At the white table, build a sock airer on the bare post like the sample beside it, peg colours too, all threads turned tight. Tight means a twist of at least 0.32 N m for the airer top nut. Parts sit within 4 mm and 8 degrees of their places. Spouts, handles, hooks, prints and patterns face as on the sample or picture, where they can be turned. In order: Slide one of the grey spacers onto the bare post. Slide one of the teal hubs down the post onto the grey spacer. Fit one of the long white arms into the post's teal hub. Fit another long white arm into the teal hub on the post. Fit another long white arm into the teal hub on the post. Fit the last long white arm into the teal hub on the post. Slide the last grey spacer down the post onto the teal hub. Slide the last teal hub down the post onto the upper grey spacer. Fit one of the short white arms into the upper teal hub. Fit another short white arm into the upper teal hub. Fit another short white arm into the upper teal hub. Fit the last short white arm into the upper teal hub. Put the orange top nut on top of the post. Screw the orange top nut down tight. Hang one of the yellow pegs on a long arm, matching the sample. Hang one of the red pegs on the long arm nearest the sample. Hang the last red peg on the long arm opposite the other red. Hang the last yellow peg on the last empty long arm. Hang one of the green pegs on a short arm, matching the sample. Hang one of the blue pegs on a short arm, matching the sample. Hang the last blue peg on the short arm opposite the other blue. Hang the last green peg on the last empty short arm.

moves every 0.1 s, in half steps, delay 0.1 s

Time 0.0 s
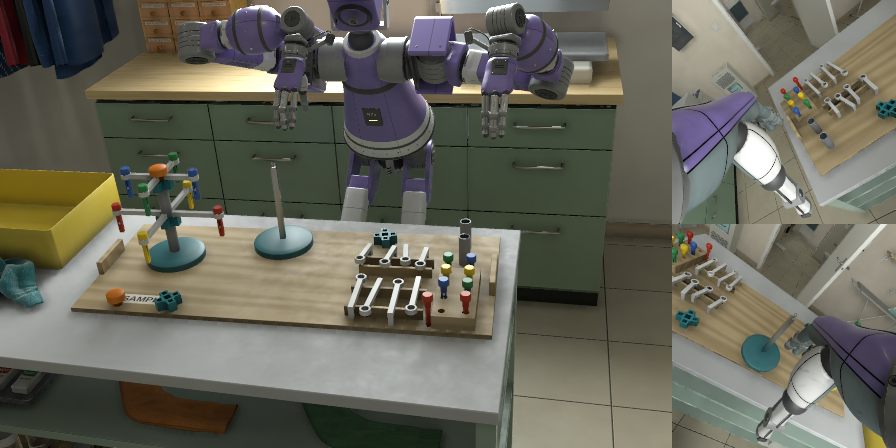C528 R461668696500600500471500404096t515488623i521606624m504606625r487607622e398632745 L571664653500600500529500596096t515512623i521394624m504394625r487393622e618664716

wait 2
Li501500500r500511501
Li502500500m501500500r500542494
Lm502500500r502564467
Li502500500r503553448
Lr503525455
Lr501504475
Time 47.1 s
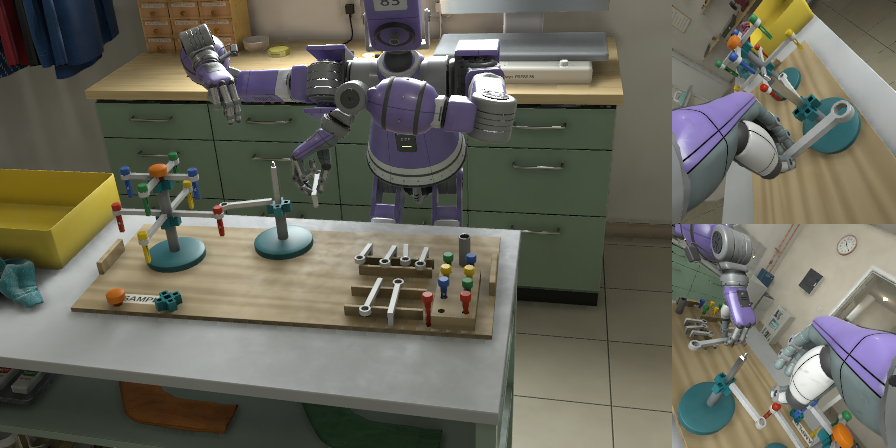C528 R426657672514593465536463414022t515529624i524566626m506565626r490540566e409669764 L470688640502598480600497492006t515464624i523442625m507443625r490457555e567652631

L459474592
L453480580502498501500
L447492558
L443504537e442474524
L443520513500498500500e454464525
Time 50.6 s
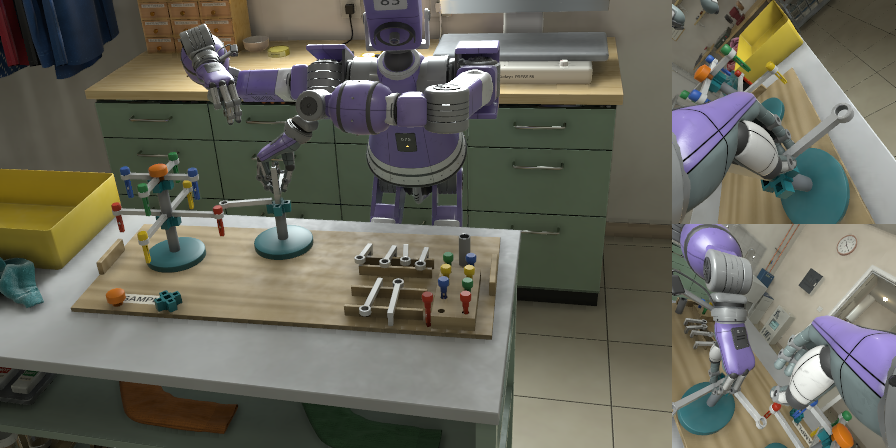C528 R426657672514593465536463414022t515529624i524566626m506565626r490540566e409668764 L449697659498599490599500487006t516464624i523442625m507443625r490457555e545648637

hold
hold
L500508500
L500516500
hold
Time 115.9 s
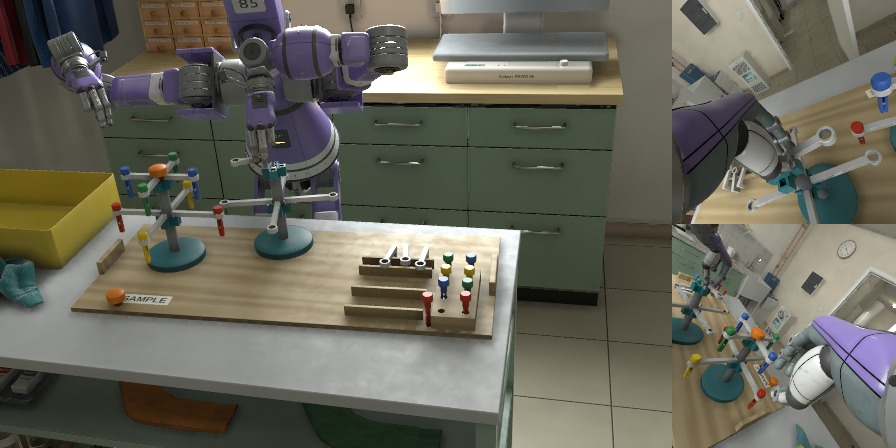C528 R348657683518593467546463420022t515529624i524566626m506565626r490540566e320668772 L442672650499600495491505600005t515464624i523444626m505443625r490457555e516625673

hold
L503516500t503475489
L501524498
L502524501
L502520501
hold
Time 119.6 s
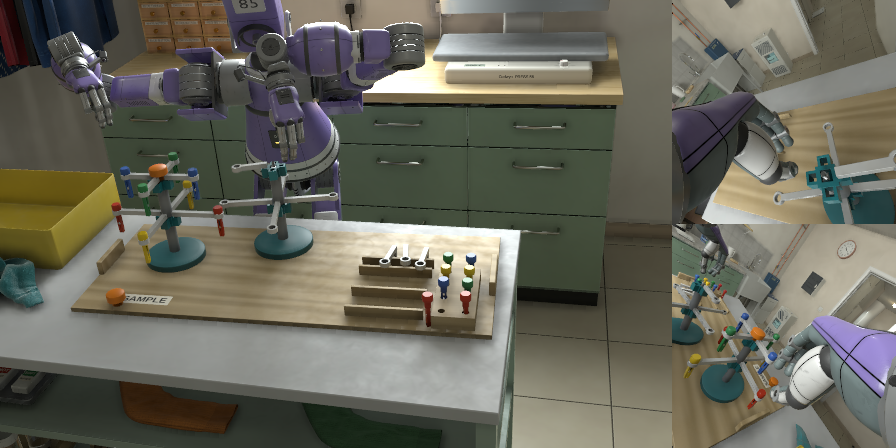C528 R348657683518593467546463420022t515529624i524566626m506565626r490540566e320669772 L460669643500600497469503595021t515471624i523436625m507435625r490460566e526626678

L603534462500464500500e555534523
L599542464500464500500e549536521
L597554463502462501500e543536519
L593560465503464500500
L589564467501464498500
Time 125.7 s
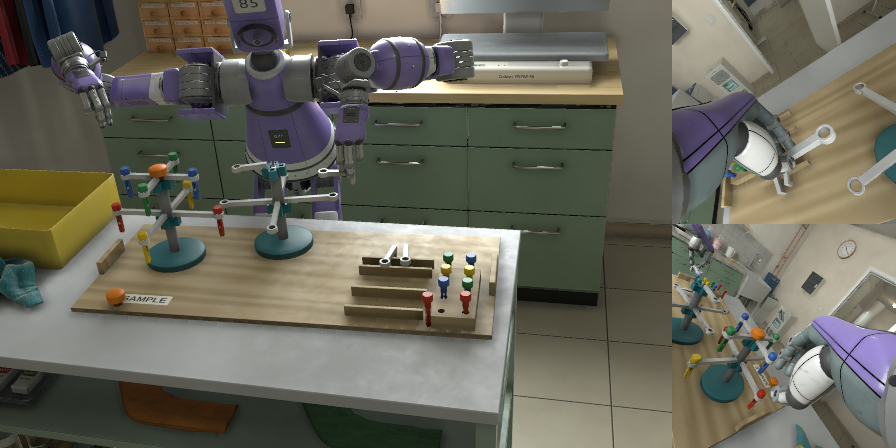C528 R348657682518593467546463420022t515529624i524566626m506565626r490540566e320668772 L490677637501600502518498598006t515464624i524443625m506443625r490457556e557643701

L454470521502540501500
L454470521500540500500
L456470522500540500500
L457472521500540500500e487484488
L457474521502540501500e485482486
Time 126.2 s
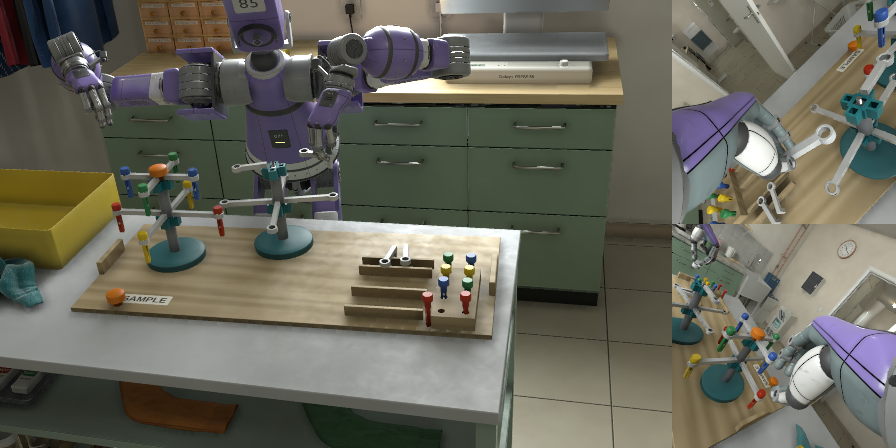C528 R348657682518593467546463420022t515529624i524566626m506565626r490540566e320668772 L478669642501600502552498585006t515464624i524443625m506443625r490457556e554640698

L457476521502540501500
L456476519500540500500
L454480521501542498500
L457482521501540498500
L460486520502540501500
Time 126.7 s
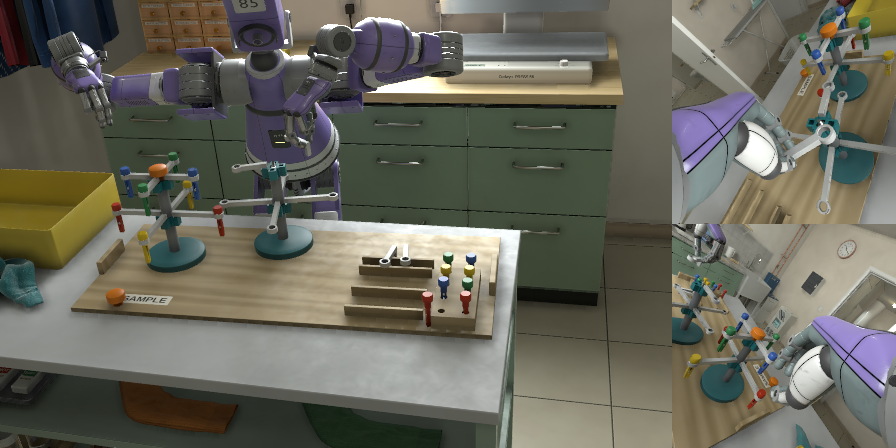C528 R348657683518593467546463420022t515529624i524566626m506565626r490540566e320668772 L467663647503600502579496561006t515464624i524443625m506443625r490457556e549637693

L460490520502540501500
L460494520500540500500e475492477
L460498517500540500500e473494475
L462500517500540500500e472498474
L464506518500540500500e471504471
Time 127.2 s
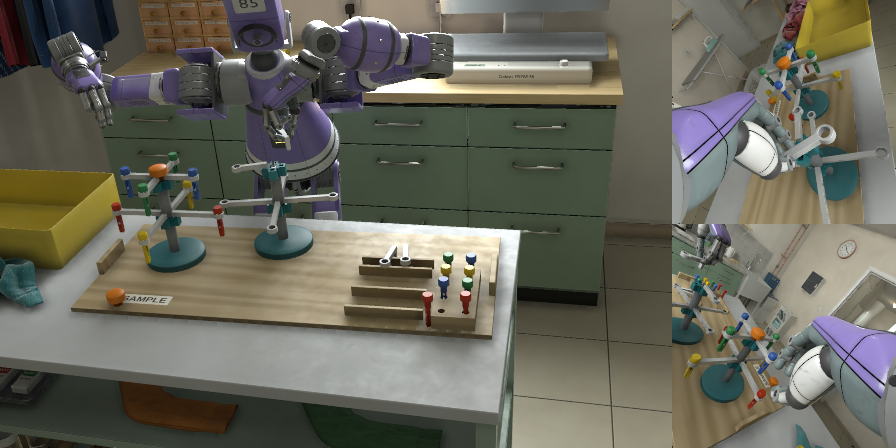C528 R348657683518593467546463420022t515529624i524566626m506565626r490540566e320668772 L456661652503600501596496529006t515464624i524443625m506443625r490457556e543635686

L465512517500538500500e473506473
L470518513500532500500e475506477
L480524510500526500500
L487524508500518500500
L492516504
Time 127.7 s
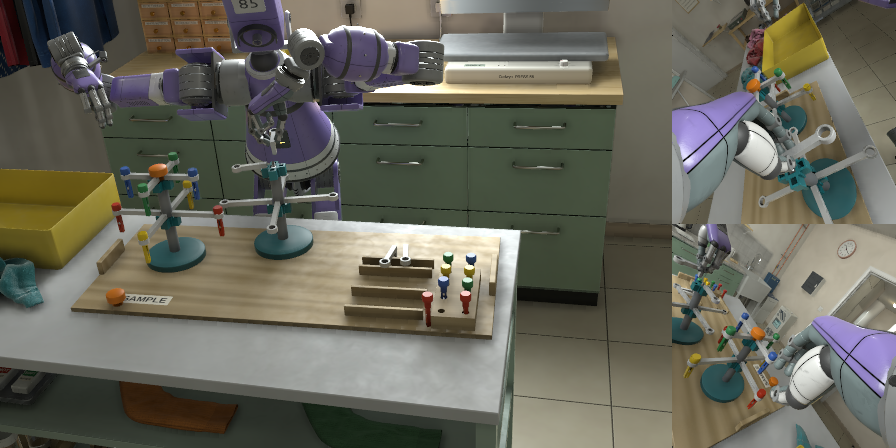C528 R348657682518593467546463420022t515529624i524566626m506565626r490540566e320669772 L449665656504600500600496500006t515464624i524443625m506443625r490457556e537637680

hold
hold
hold
L502508501498500499500t503476490i498513495m499512494
L502516501496500499500t503475490m499513494
L502518501t503475489
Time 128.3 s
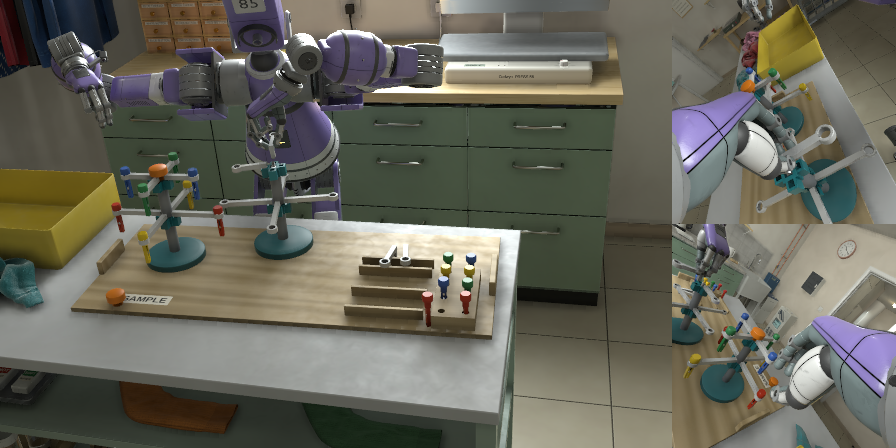C528 R348657682518593467546463420022t515529624i524566626m506565626r490540566e320668772 L448668656505600499600495498006t515464624i524443625m506443625r490457556e536638679

L502516501
L503514502500500507500
L506512502499500512500
L507518500498496509500
L503526502500492503500i496513494m499513493
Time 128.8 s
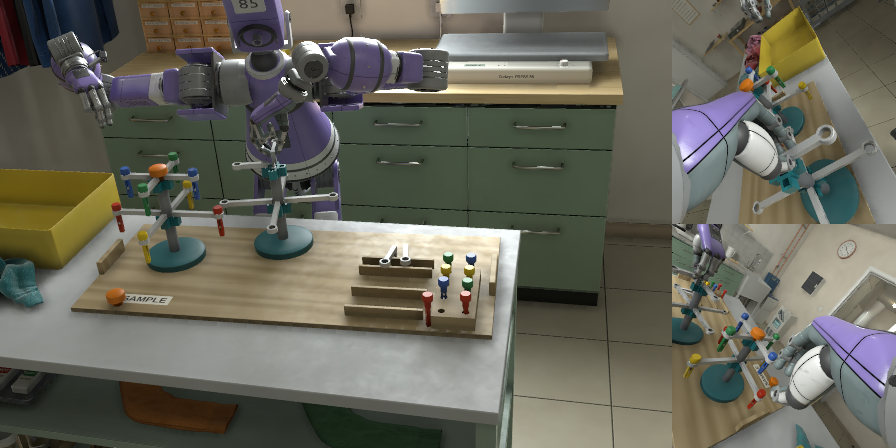C528 R348657683518593467546463420022t515529624i524566626m506565626r490540566e320668772 L449671656499600497600501498005t515464624i525444625m507443625r490457556e539641680

L500530500500492500500
L501528498501494498500
L502520497
L501512498
hold
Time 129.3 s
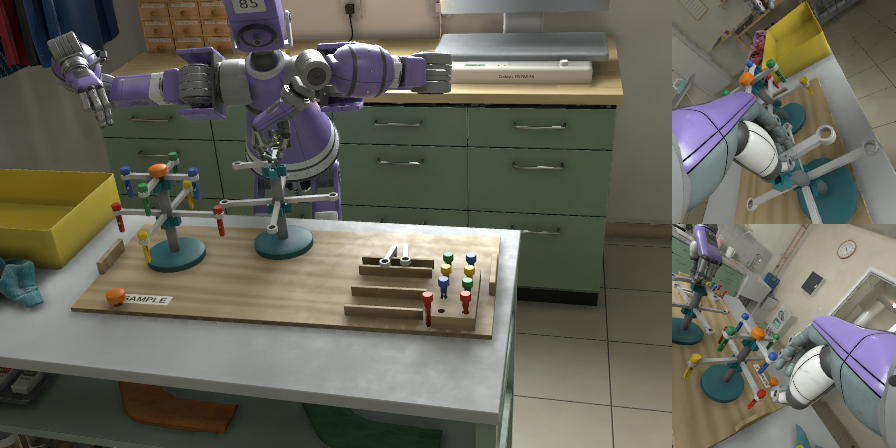C528 R348657683518593467546463420022t515529624i524566626m506565626r490540566e320668772 L449676657499600497600501503005t515464624i522443625m507444625r490457556e541643682

hold
L501504498
L501502498t502480493i499510496m499509496
L501500498t501493498i500503499m500503499
Lt500501500i500499500m500499500
Lt500501500i499499500m500499500
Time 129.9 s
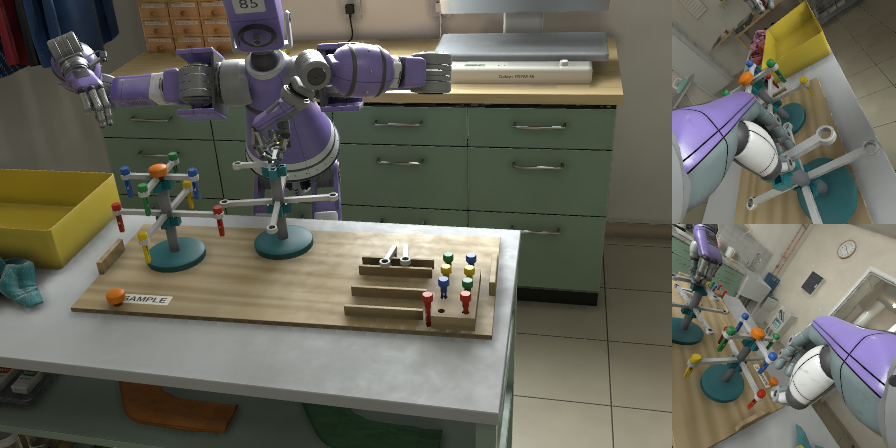C528 R348657683518593467546463420022t515529624i524566626m506565626r490540566e320669772 L449676657499600497600501503007t515465624i523443625m507443625r490457556e541643681

L500500500t500502500i499498500m500499500
L500496500t500502500i500498500m500498500
L501490498t500505500i500495500m500494500r500501502
L503478500i501495500m500494500r500501505
L507468498500502500500m499496500r500501505e498484503
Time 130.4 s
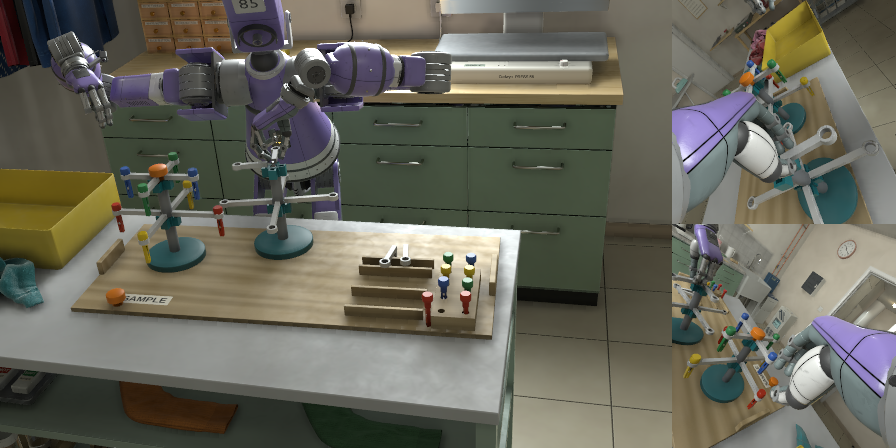C528 R348657682518593467546463420022t515529624i524566626m506565626r490540566e320669772 L449674656499600498600501503016t515469624i523438625m507438625r490458557e541643681

L522468491500506500500r500501505e507486510
L539476481500508500500r500501505
L564492471500510500500r500501505
L581508461500514500500t500497500i500502500m500502500
L588530456501516498500t500495500i500504500m500505500
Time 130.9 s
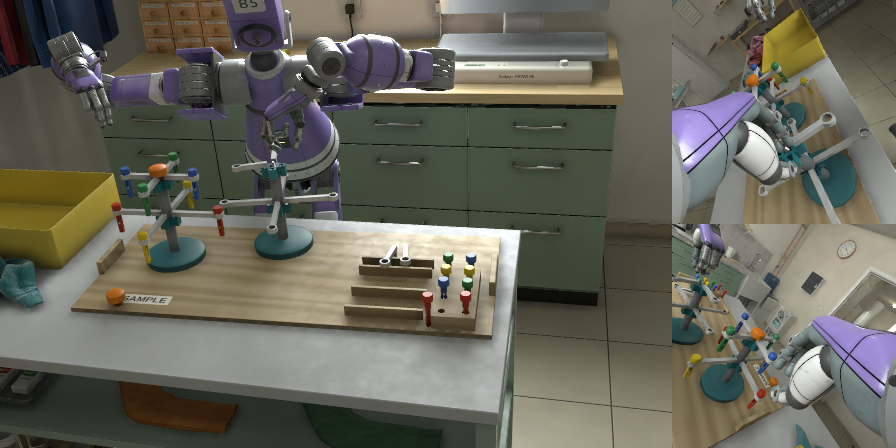C528 R348657683518593467546463420022t515529624i524566626m506565626r490540566e320668772 L459669652499600498600501496020t515471624i523436625m506436625r490459565e544642684

L585546456501516498500
L581560455501514498500i500501500m500501500e519532514
L578566456501514498500t501489497i500505499m500504498r500500498e514528511
L573572455501514498500t501497499i500501499m500501499r500501500e508526506
L572574456501516498500t501490497i499505498m500506498r500500498
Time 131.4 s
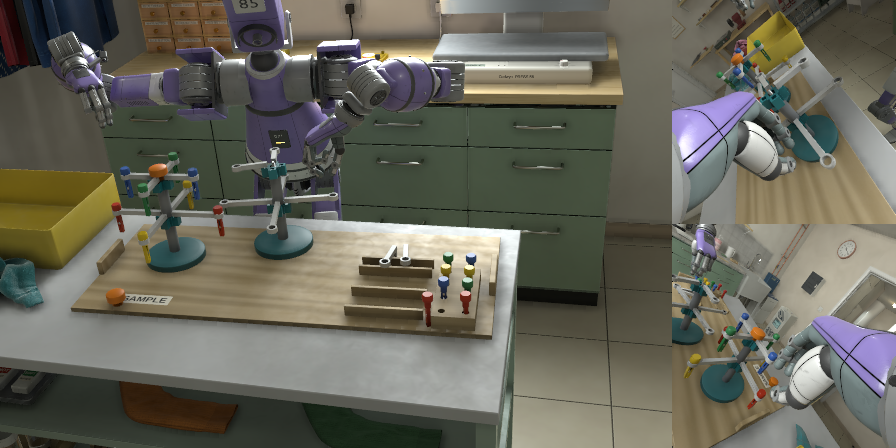C528 R348657683518593467546463420022t515529624i524566626m506565626r490540566e320669772 L481682641499600499599501483006t515462623i523441625m506441624r490459565e549651688

L572572456500514497500t500505502i500499501m500499502r500500501
L571568455500514497500t500498499i500501500m500501500r500499500
L573570455500514497500t501492497i500504499m500503498r500500498
L571568455498514499500t500504501i501499500m500498500r500500501
L568566459498512499500t499507502e481516478
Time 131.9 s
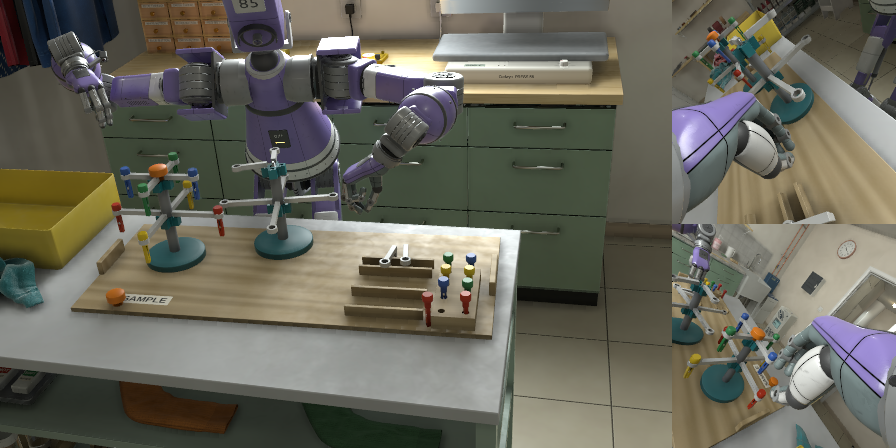C528 R348657683518593467546463420022t515529624i524566626m506565626r490540566e320668772 L500701630500600500595500470000t516456621i523444624m506444623r490459564e549658686

L562562464501510498500
L546552472500510497500m500499501
L529542481
L513524492498504499500
hold
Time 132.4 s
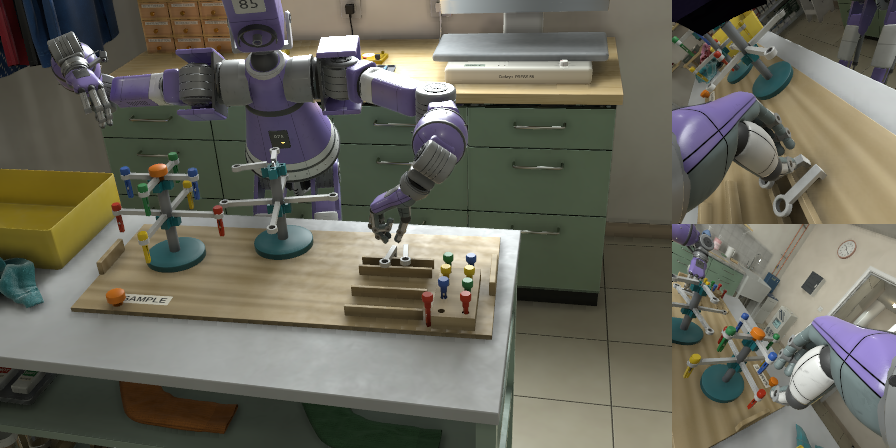C528 R348657682518593467546463420022t515529624i524566626m506565626r490540566e320669772 L512715622500600500593500463010t515465624i524441625m506441625r490460566e543663681

hold
hold
L498514499
L497526500
L492522504
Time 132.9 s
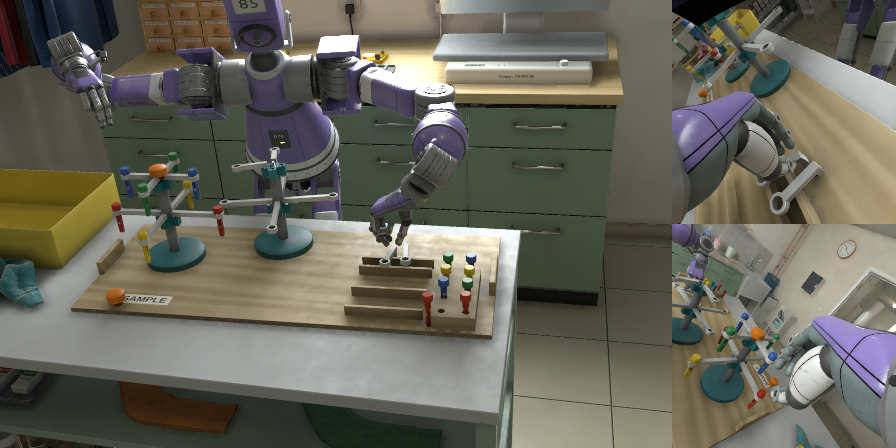C528 R348657683518593467546463420022t515529624i524566626m506565626r490540566e320669772 L512717622500600500593500462010t515465624i524441625m506441625r490460566e543664681

L486508505
L485500506
L485500506t500504500i500496500m500496500
L493498502t500506500i500494500m500495500
L500496500m500495500
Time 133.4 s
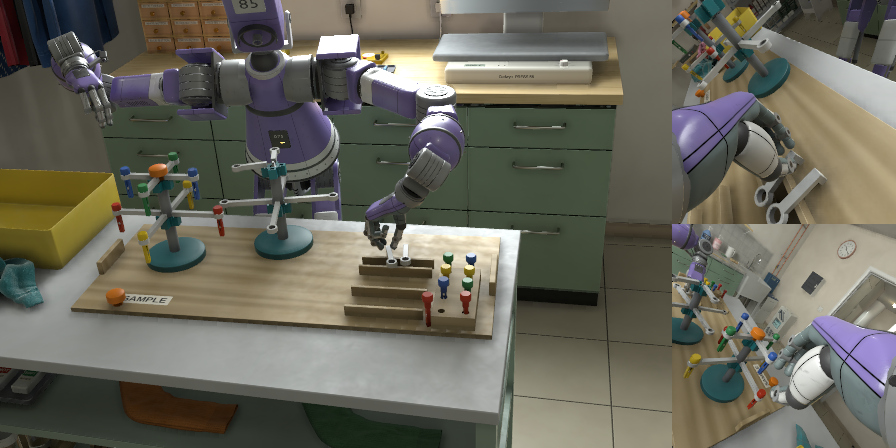C528 R348657683518593467546463420022t515529624i524566626m506565626r490540566e320669772 L509719624501600500593500462013t515467624i524439625m506439625r490460566e544665682

L501494498
L500494500
hold
L500496500
hold
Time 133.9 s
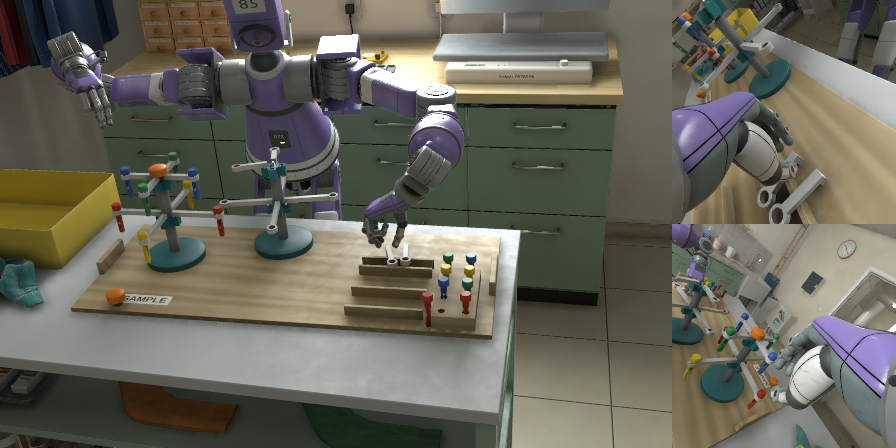C528 R348657683518593467546463420022t515529624i524566626m506565626r490540566e320669772 L509718624500600500593500462021t515471624i524435625m506435625r490460566e544665682

hold
hold
L496488509500492500500
L492472521500482500500
L491460526500474500500
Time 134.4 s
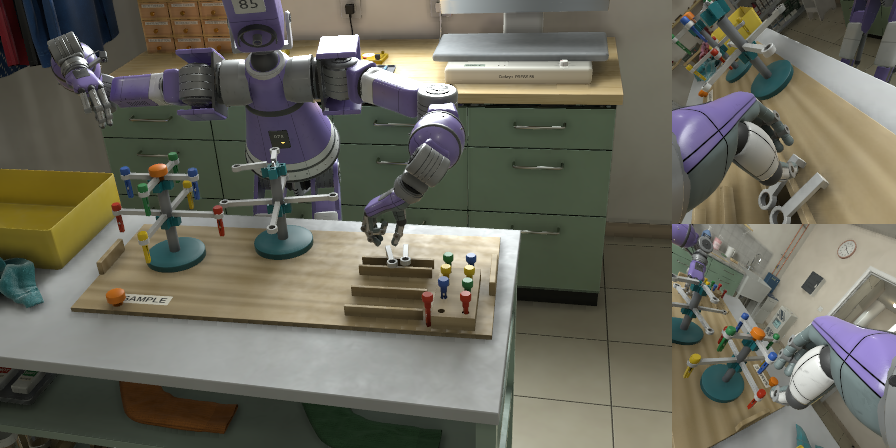C528 R348657682518593467546463420022t515529624i524566626m506565626r490540566e320669772 L508716625501600500594499466021t515471624i524435625m506435625r490460566e544664682

L492458521502470501500e532478534
L499466502502468501500
L508480483499468502500
L512502474499466502500
L512522477500468500500
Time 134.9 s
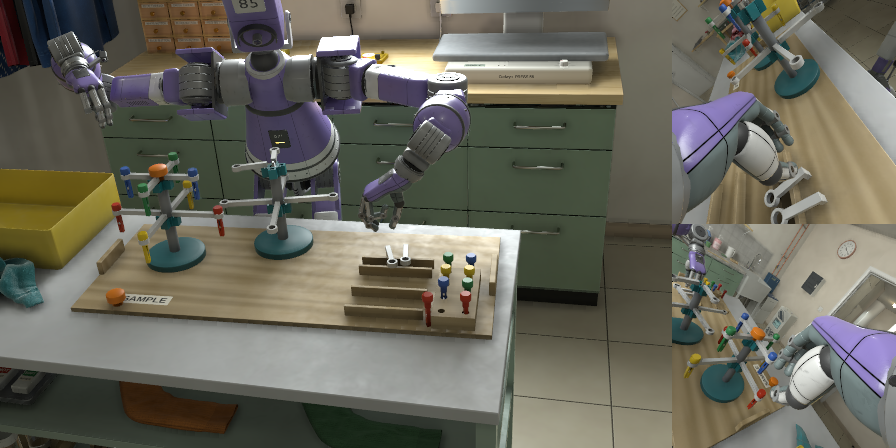C528 R348657682518593467546463420022t515529624i524566626m506565626r490540566e320668772 L508708626500600500600500493021t515471624i524435625m506435625r490460566e551660690

L506536485500476500500
L503538492500486500500
L502526497500492500500
hold
hold
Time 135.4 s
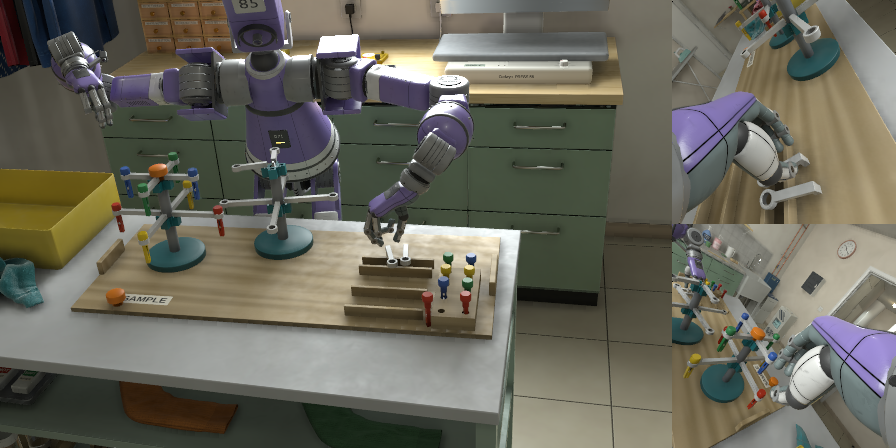C528 R348657682518593467546463420022t515529624i524566626m506565626r490540566e320668772 L510715623500600501600500509021t515471624i524435625m506435625r490460566e552663691

hold
L498508499499504502500
L496518499499506502500
L497524500
L500522500
L500516500
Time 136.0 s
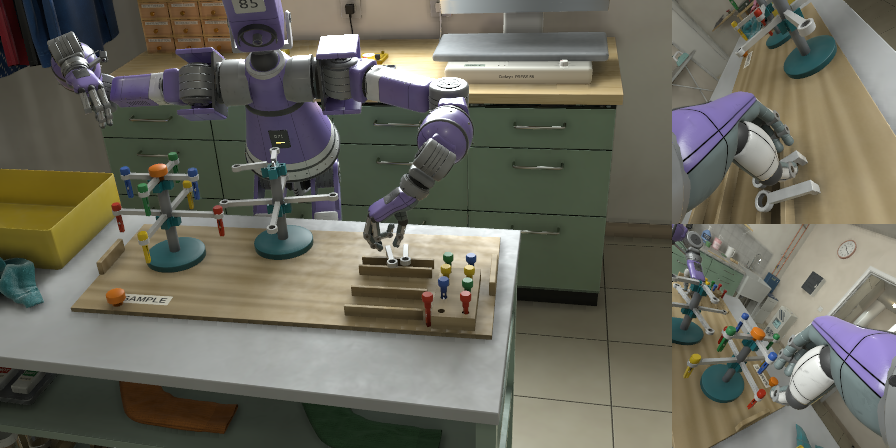C528 R348657682518593467546463420022t515529624i524566626m506565626r490540566e320668772 L509719623499600500600501506021t515471624i524435625m506435625r490460566e552664691

L498510499t500498500i500501500m500503500
Lt500496500i500503500m500505500
L500502500
Lt500496500i500503500m500505500
Lt500497500i500503500m500505500
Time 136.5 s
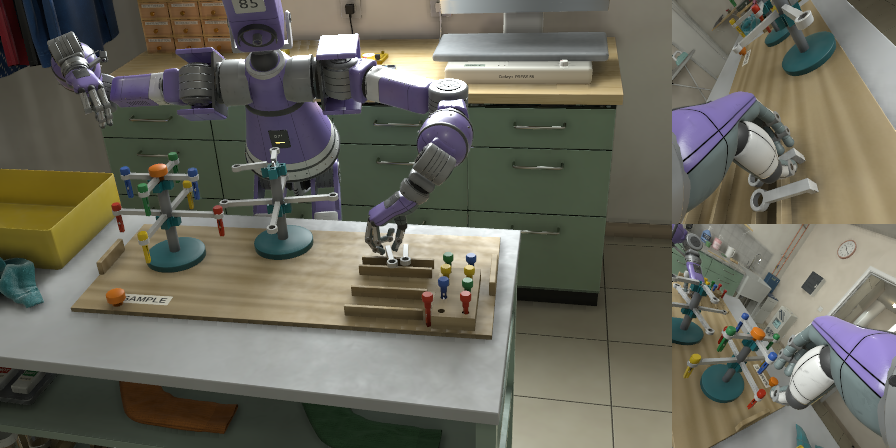C528 R348657682518593467546463420022t515529624i524566626m506565626r490540566e320668772 L509721623499600500600501506014t515468624i524438625m506440625r490460566e552665691

Lt500497500i500503500m500505500
Lt500497501i500503501m500505500
Lt500501500i500504500m500500499
Li500505500m500499499
hold
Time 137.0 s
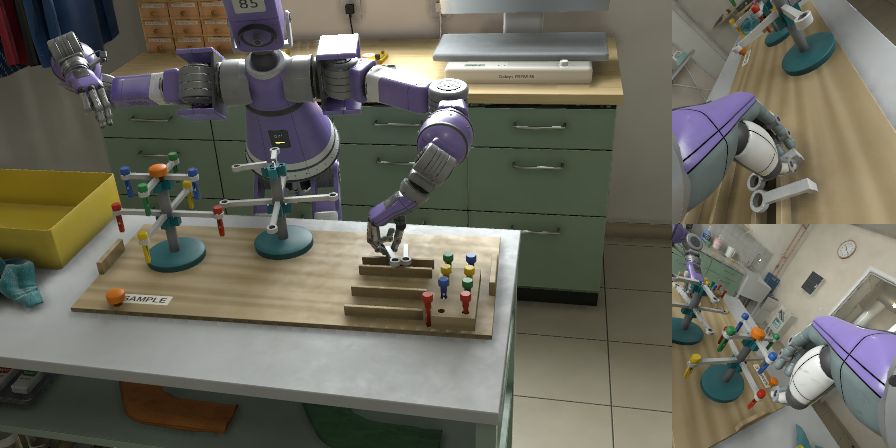C528 R348657683518593467546463420022t515529624i524566626m506565626r490540566e320668772 L509721623499600500600501506010t515467625i524442626m506443626r490460566e552665691

Lt501488497i499502499m500505498r500500499
L500498500t502480494i498504498m499509497r500500497
L500482500t503476492i498507497m499511496
L497464500i498510496m499511495r500500497
L485452506500502500500t502480493m500512495r500500497e501478498
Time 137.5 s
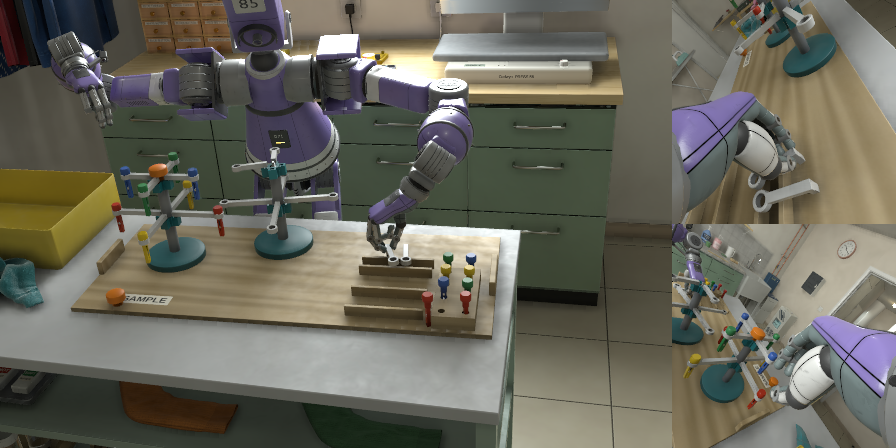C528 R348657682518593467546463420022t515529624i524566626m506565626r490540566e320668772 L509718623499600500600501506006t515464624i524442625m506444626r490459563e552665691

L472446511
L451436519r500500497
L435426524500502500500
L424420528i498509497m498511494r500499497
L421420529500504500500
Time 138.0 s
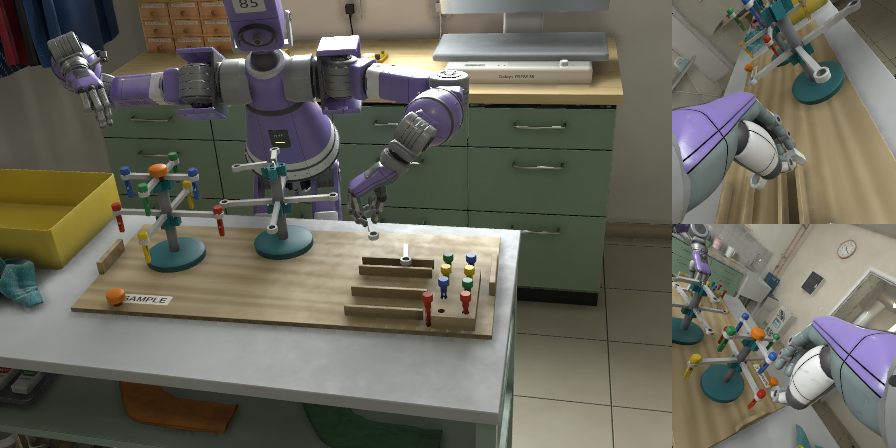C528 R348657683518593467546463420022t515529624i524566626m506565626r490540566e320668772 L498702627500600500600500505006t516464624i524443625m507444626r490459559e552659691

L421422529e484466481
L421424529500502500500r500499498e482462481
L420424530500504500500
L420424530
L419426529499504502500
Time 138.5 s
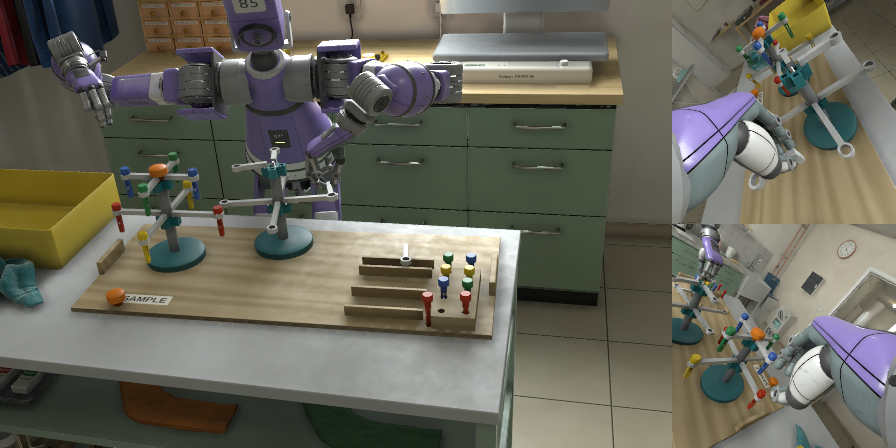C528 R348657683518593467546463420022t515529624i524566626m506565626r490540566e320668772 L477682634500600499600500502006t516464624i524442625m506444625r490458556e548651687

L420426528499506502500
L424430528498508499500e459454475
L427440528498508499500
L431464526497508500500
L434488525497510500500t501480493m499512494r500499500
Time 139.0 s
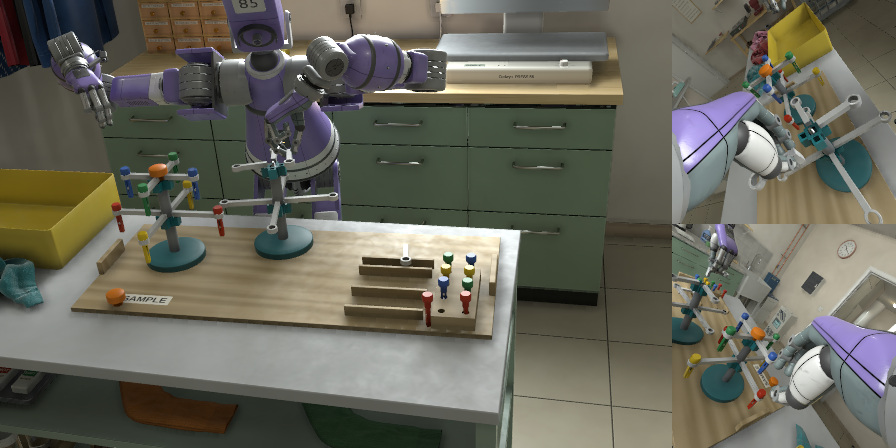C528 R348657683518593467546463420022t515529624i524566626m506565626r490540566e320668772 L457664641501600497600499496006t516464624i524442625m506444625r490458556e538641679

L454510518
L472520511499504502500
L488518503499502502500
L496508502
hold
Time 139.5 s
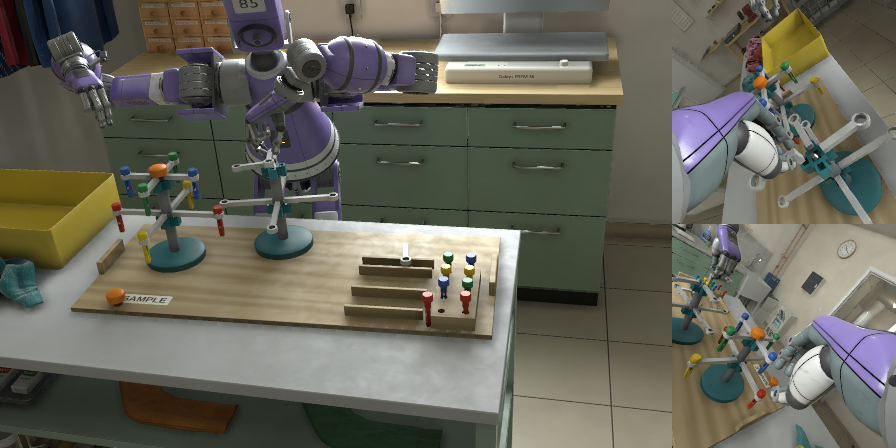C528 R348657682518593467546463420022t515529624i524566626m506565626r490540566e320668772 L448667644501600496600499492006t515464625i523443625m505445625r490457556e533640676

hold
hold
L498500499500504497500t500477491i498510496m500513493
L496502499499506492500i498511496
L493504500497506490500
L496506499498506493500m498514492
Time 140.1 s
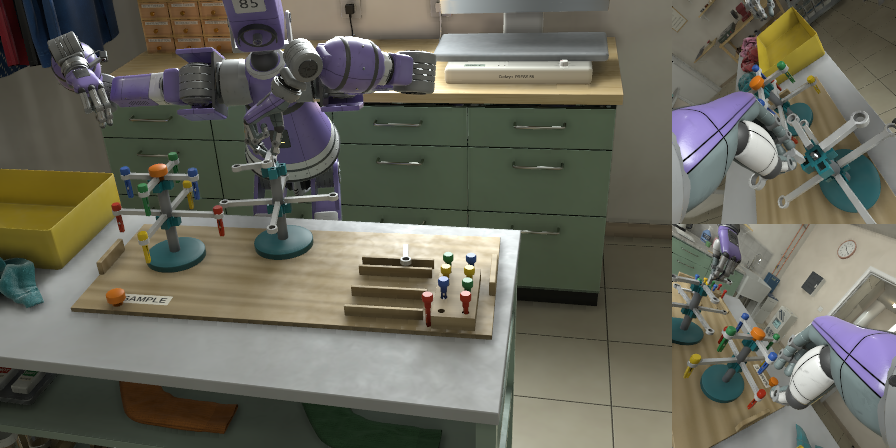C528 R348657682518593467546463420022t515529624i524566626m506565626r490540566e320668772 L448667644504600495599496489006t515464625i523443625m507445625r490457556e531640675

L497508500498504496500
L498510499
L500512500
L501512498502500501500
L505512496506500505500
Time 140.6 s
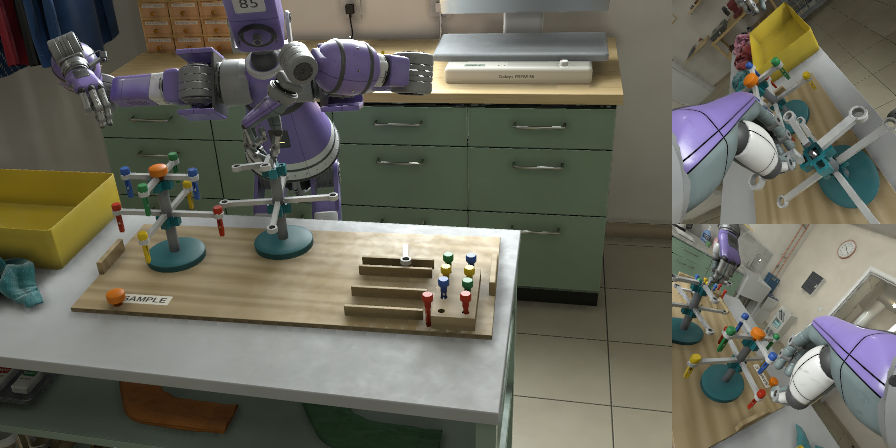C528 R348657683518593467546463420022t515529624i524566626m506565626r490540566e320668772 L447669644506600494599493487006t515465625i523443625m506445625r490457556e530640674

L508512493513500510500
L505514494e510514503
L502516497505500504500e504508501
Le503500502
hold
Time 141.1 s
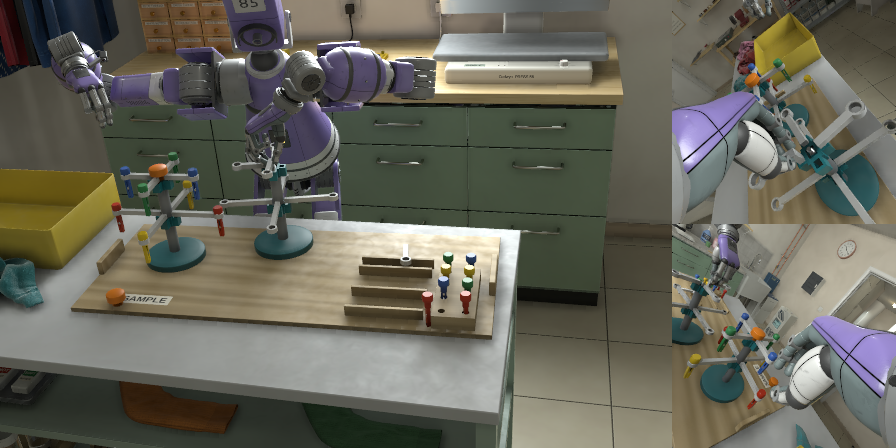C528 R348657683518593467546463420022t515529624i524566626m506565626r490540566e320668772 L448672643501600500599499487006t514465625i523443625m506445625r490457556e531643674

hold
hold
L501508496513500500500
L499510492524500498500
L499512494514500498500
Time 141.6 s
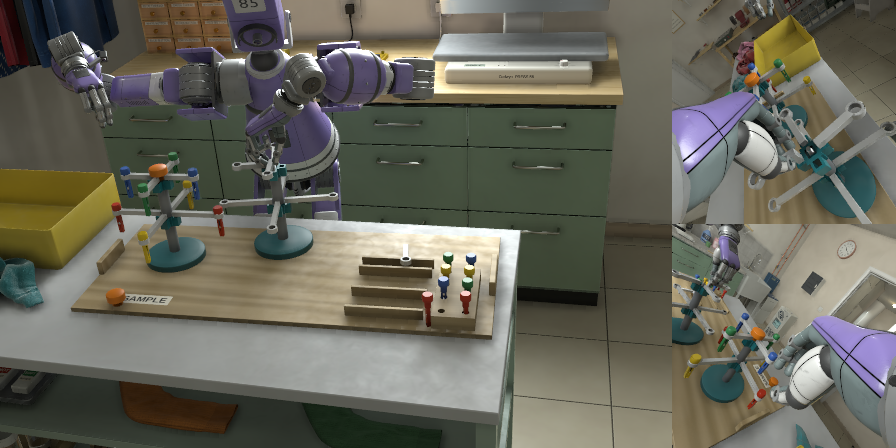C528 R348657683518593467546463420022t515529624i524566626m506565626r490540566e320668772 L448672643501600506599500487006t514465625i523443625m506445625r490457556e531643674

L500510503498500499500i499509496
L502508507487500500500
L502508507486500499500
hold
hold
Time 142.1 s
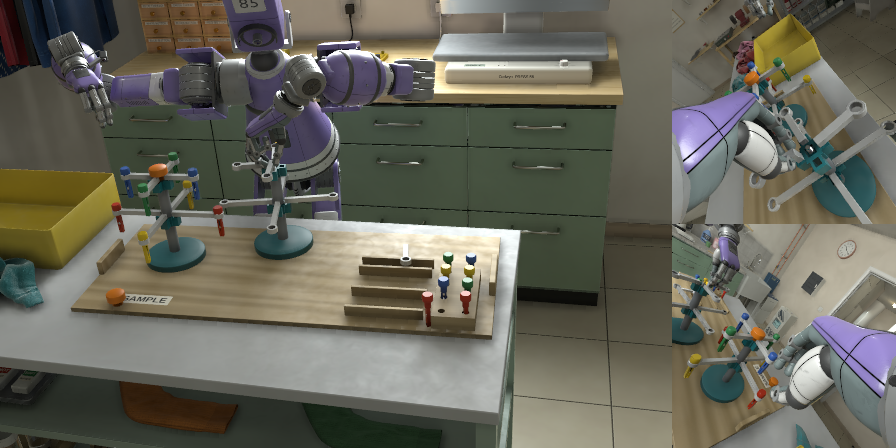C528 R348657683518593467546463420022t515529624i524566626m506565626r490540566e320668772 L448673643501600502599499487006t514465625i524444625m506445625r490457556e531644673

L499508502500500500500
Lt502476491i498508498m499514492
L502508501
hold
L502506501t502479492i498507497
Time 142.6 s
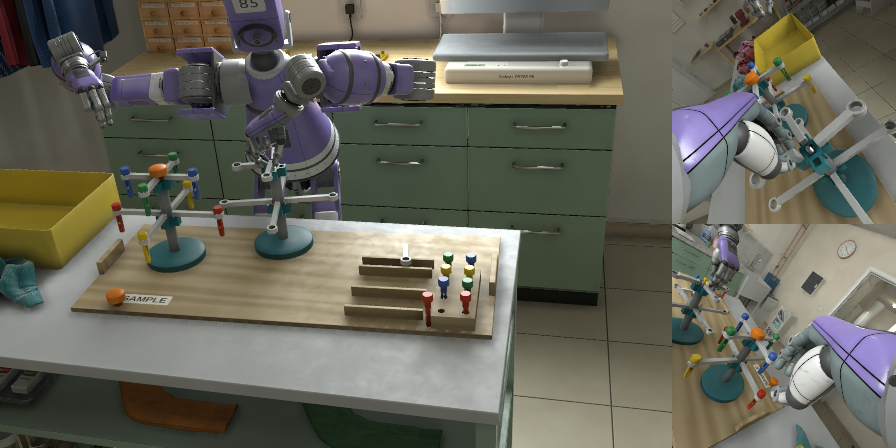C528 R348657683518593467546463420022t515529624i524566626m506565626r490540566e320668772 L448673643501600502599499487006t514465625i524444625m507445625r490457556e531644674

L502502501t501483494i499505498m499512494
L502498501t500488497i499503499m499508496
L500496500t500496499i500501500m499503499
Lt499500500i500499500m499500500
Lt500501500m500499500
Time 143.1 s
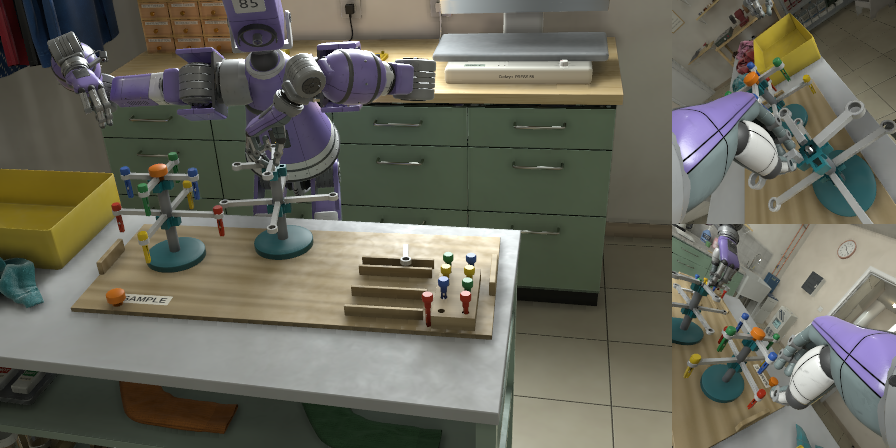C528 R348657683518593467546463420022t515529624i524566626m506565626r490540566e320668772 L448672643501600502599499487008t515466625i524443626m506444625r490457556e531643674

L500498500t500501500i500498500m500498500
L500494500t500502499i500498500m500498499
L500492500t500505499i500495500m500493499r500501501
L498488499501496498500i500494500r500501505
L496486499502490497500t500503500r500503507
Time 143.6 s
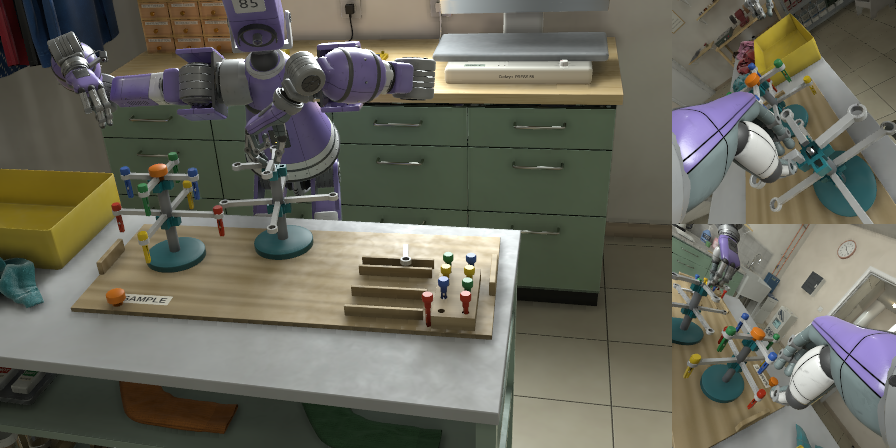C528 R348657683518593467546463420022t515529624i524566626m506565626r490540566e320668772 L448671643501600502599499487016t515470624i524439625m506439625r490457557e531643674

L491486498504482495500i500498500m500498501r500502507
L488490496506474495500t500499500r500501505
L486494495508468493500r500500503e495478504
L486496495508466493500e492474504
L487498498508468493500
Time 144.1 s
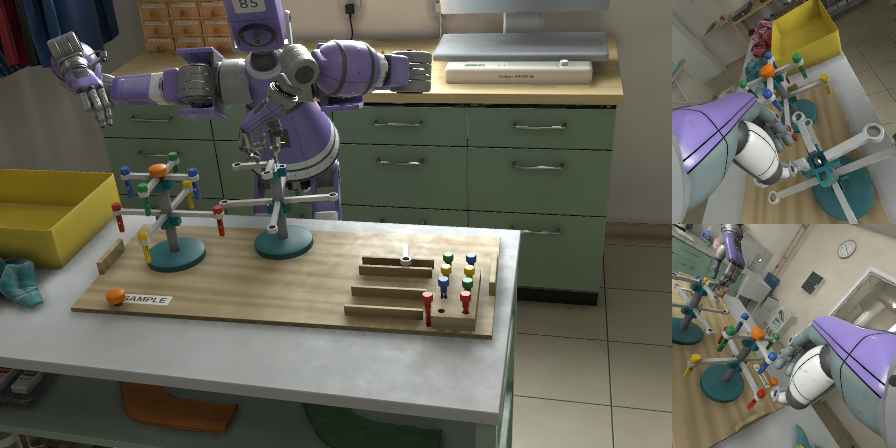C528 R348657682518593467546463420022t515529624i524566626m506565626r490540566e320668772 L446669643505600508600494508021t515471624i524435625m506435626r490460565e529639674

L488502496509470494500
L491506496507478498500
L494510498504486498500
L497514500501492498500
L500516503
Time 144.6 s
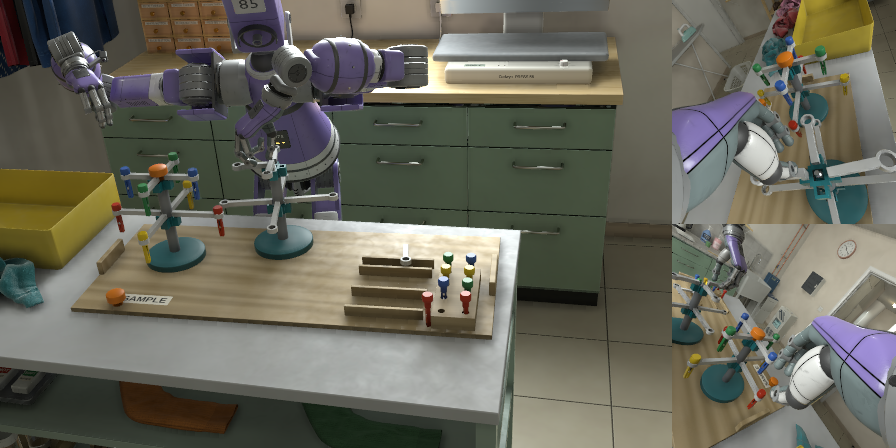C528 R348657682518593467546463420022t515529624i524566626m506565626r490540566e320669772 L443670642507599515596489528020t515471624i524435625m506436626r490460566e527636674

L503520502
L502522501
L502528501
L503530500t501503501
L503526500t501504502
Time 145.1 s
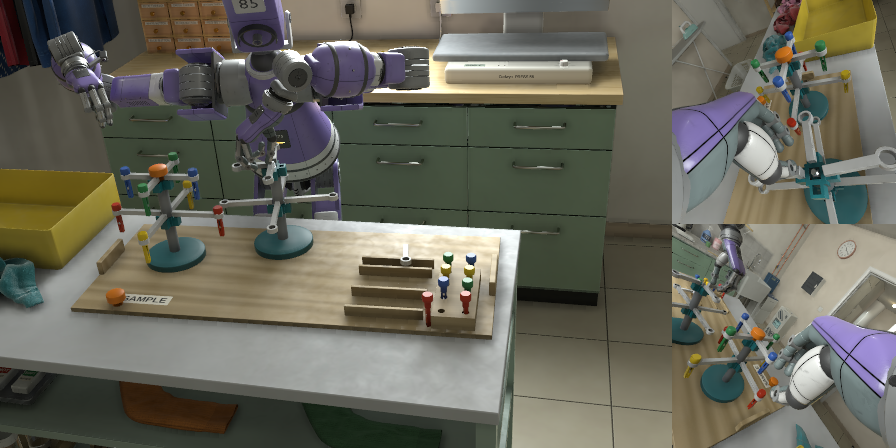C528 R348657683518593467546463420022t515529624i524566626m506565626r490540566e320669772 L443673642507599515595489529018t515469623i524435625m506436626r490460566e528637674

hold
Lt500504501
hold
Lt500504501
Lt500504501
L502512501
L502496501t500505501
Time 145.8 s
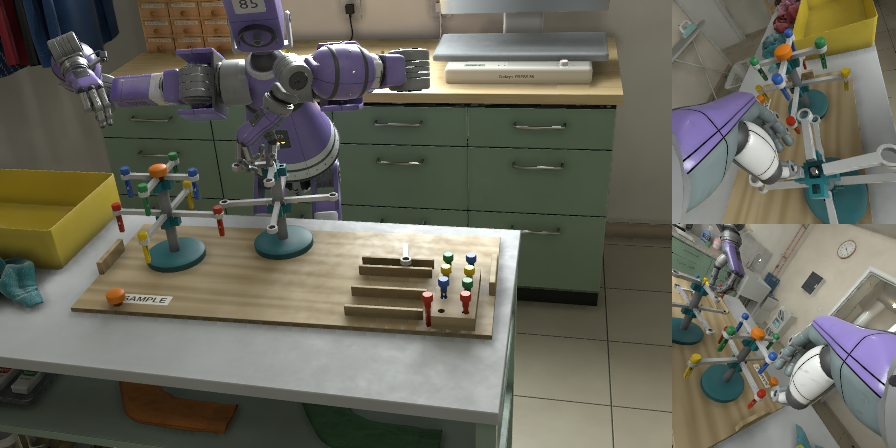C528 R348657683518593467546463420022t515529624i524566626m506565626r490540566e320669772 L443674642507599515595489529019t515470624i524435625m506436626r490460566e528638674

L504478501500502500500
L517466498498506503500t500503501e508488509
L535468493496508502500t500498500e519492514
L562486487496510502500t500497499e536504522
L586506482493512502500
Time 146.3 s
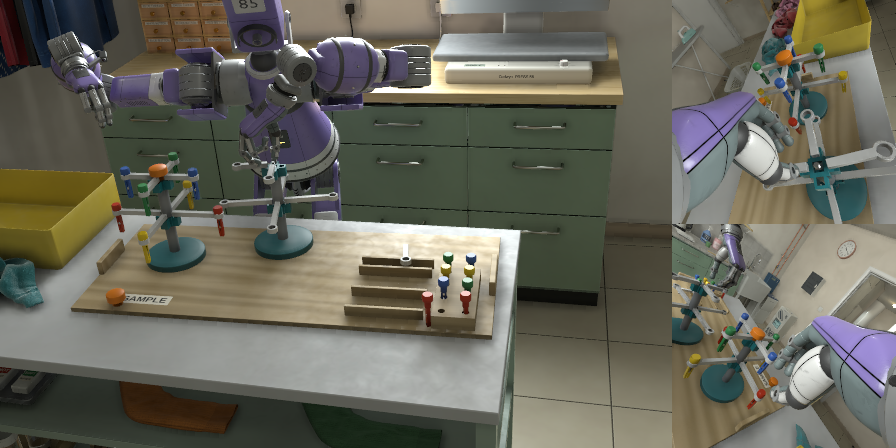C528 R348657683518593467546463420022t515529624i524566626m506565626r490540566e320668772 L447669642507599513596490526024t515474625i524435625m506436626r490460566e530636675

L598532478492516504500
L600552477492518504500
L598564476493518502500
L593568475493516502500e545542533
L593570475493514502500e541536535
